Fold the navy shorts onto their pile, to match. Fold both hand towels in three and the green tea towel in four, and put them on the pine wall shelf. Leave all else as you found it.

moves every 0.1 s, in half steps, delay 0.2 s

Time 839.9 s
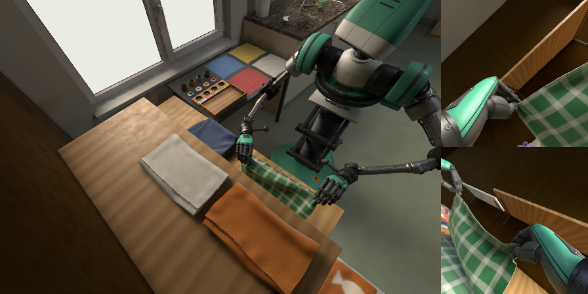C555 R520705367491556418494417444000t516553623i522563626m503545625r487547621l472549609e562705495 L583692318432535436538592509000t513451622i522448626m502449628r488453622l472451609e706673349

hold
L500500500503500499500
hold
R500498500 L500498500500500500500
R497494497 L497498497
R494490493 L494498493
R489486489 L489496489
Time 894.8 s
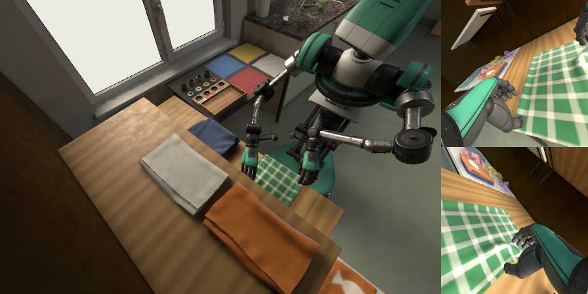C555 R526724364490595471487470406050t515515625i521579625m504579625r487579622l473581609e552697484 L585726357483594471520533592050t515485624i521421625m504421625r488421622l472419610e655649346

R534494540479510505500 L513496505477520511500
R534496540479510505500 L511498504477520511500
R535498539478512507500 L511500504477520511500e510518497
R537502539478514507500 L511502506479520511500e519530494
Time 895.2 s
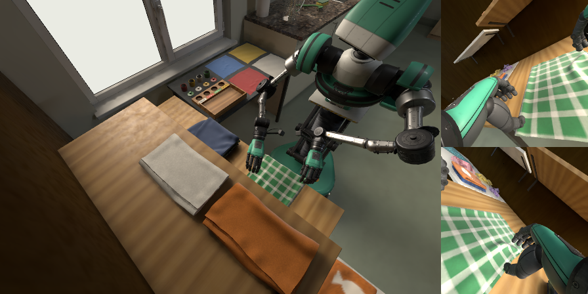C555 R533722371483589458481455413050t515515625i521579625m504579625r487579622l473581609e560703498 L587725358471587460529548583050t515485624i521421625m504420625r488421622l472419610e656649346

R537504539476514508500 L513504505479520511500e524534494
R537504539476516508500 L513504505478520513500e523530496
R538508540476516508500 L515504506476520512500e523530496
R538510540476516508500 L514506507477520511500e525530496
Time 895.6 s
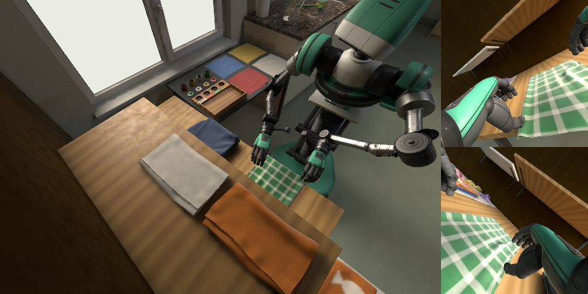C555 R541722380473578444476438425050t515515625i521579625m504579625r487579622l473581609e577711508 L589725358456576451536564567050t515485624i521421625m504420625r488421622l472419610e660655344

R538514542474516507500 L516508508479520511500e525530496
R538512540473516509500 L515506510479520511500e526528499
R538518540476516508500 L517508511479520511500e528530500
R538518540476516508500 L517508513477520511500e527530502
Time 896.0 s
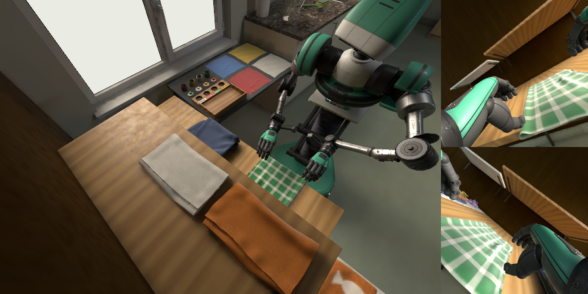C555 R549723388463566434472425441050t515515625i521579625m504579625r487579622l473581609e604715513 L592726360444564447539577551050t515485624i521421625m504420625r488421622l472419610e665661344

R540524541476514508500 L518512515479518511500e525534503
R543526540478512509500 L519516518481516512500e521538506
R545540538481508510500e571472499 L521532529483510511500e520560516
R545556534488502510500e533480510 L523548534487504512500e519578529
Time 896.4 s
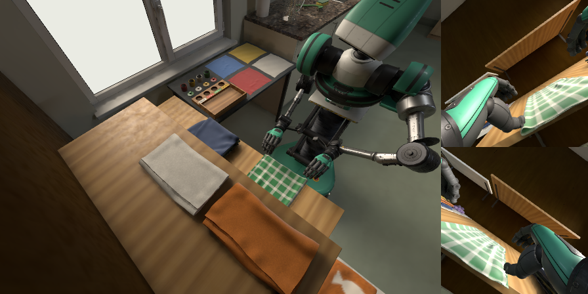C555 R556726395454553428471415455050t515515625i521579625m504579625r487579622l473581609e630710512 L594727363434553446539585535050t515485624i521421625m504420625r488421622l472419610e670668345

R528562521491500507500e499496508 L515556527492500510500e520576533
R510558508e481508499 L505554510496500505500e519560529
R497546497497500501500e474514495 L496546499e520542520
R496534494e479512494 L496534494e520530516
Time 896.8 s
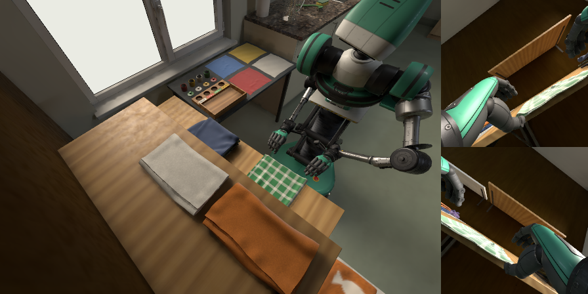C555 R563737401450543425476410464050t515515625i521579625m504579625r487579622l473581609e633708513 L598737368429543444534590527050t515485624i521421625m504420625r488421622l472419610e674682350

R497518497e487508495 L500518496e514518509
L501506498
R500500500
hold
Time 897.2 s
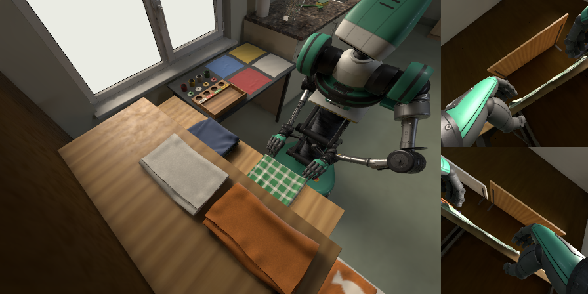C555 R562742400450543425476410464050t515515625i521579625m504579625r487579622l473581609e630710512 L597742368429543444534590527050t515485624i521421625m504420625r488421622l472419610e677686352

hold
hold
R497500497 L497500497
R492500493 L494500493e507504503
R487502489 L489500489e512506502
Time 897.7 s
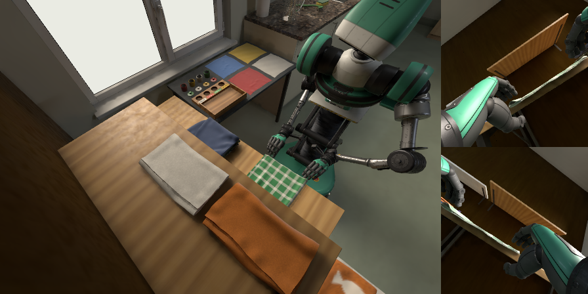C555 R562742400450543425476410464050t515515625i521579625m504579625r487579622l473581609e630710512 L597742367429543444534590527050t515485624i521421625m504420625r488421622l472419610e677686352

R486502486502500501500 L487500484500498500500e512506502
R483502483 L484500481e508504501
R480500480 L480500480e508502501
R481502482 L482500480e507502503
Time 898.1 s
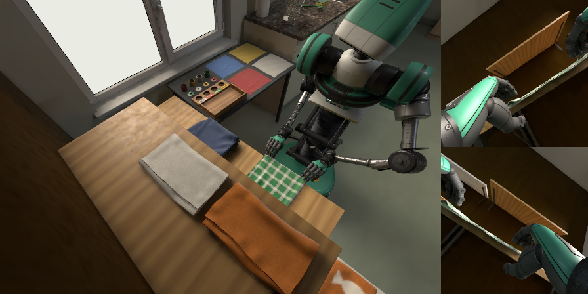C555 R559742397450543425476410464050t515515625i521579625m504579625r487579622l473581609e627712509 L595742364429543444534590527050t515485624i521421625m504420625r488421622l472419610e679687353

R485502484 L485500484e506502502
R488500487 L490500488e503500499
R490500492 L493500491e501500498
R495500496 L496500494
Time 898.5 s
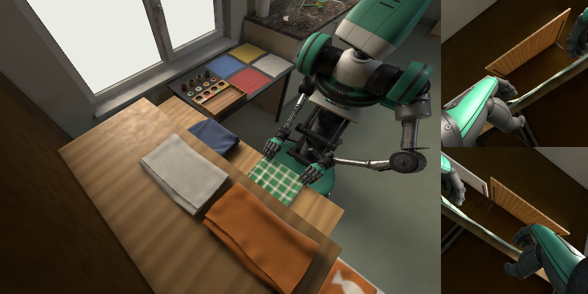C555 R556743393450543425476410464050t515515625i521579625m504579625r487579622l473581609e625713506 L591743361429543444534590527050t515485624i521421625m504420625r488421622l472419610e680687353

hold
hold
hold
hold
R500502500 L500502500
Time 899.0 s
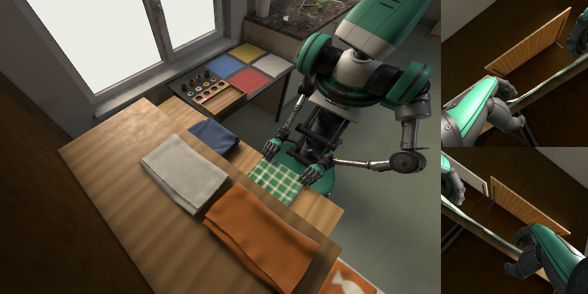C555 R555743393450544425476410463050t515515625i521579625m504579625r487579622l473581609e624714506 L591743360429543444534590527050t515485624i521421625m504420625r488421622l472419610e680687353

hold
R500502500 L500504500
R500502500 L499504502
R500504500 L500504500
L500504500
